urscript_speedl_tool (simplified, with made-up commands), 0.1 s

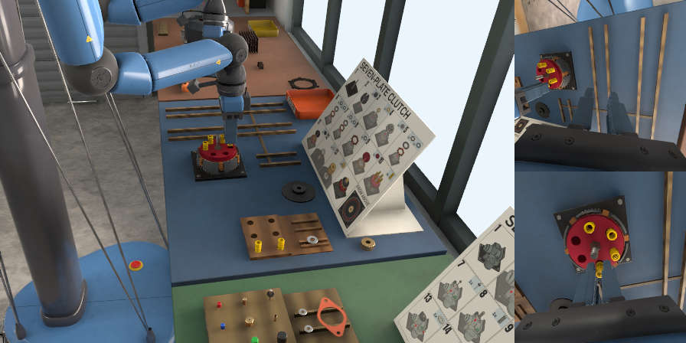R -40 614 1033, 0 100 0, -16 0 99, 12. L -99 534 1238, -3 94 -34, 7 34 94, 24. Base. Camera 697, 3 57 82, 100 -4 0

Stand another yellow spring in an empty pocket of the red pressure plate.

right: speedl(in_tool([-0.002, -0.004, 0.031, 0.00, 0.00, 0.00]), a=5)
right: rq_move(255)
left: speedl(in_tool([0.000, 0.000, 0.000, 0.00, 0.00, 0.00]), a=5)
left: rq_move(190)
set_base([0.000, 0.000, 0.00])
